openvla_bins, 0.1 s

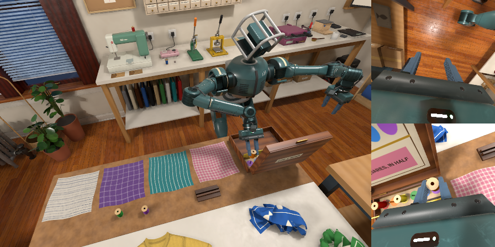R 343 149 882, 13 99 2, -99 13 -5, 27. L 807 -86 977, 6 71 70, -23 -67 71, 59. Base. Camera 864, -6 -72 -69

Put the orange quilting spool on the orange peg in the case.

145 124 131 128 126 126 51 128 128 128 128 128 128 136 128 128 128
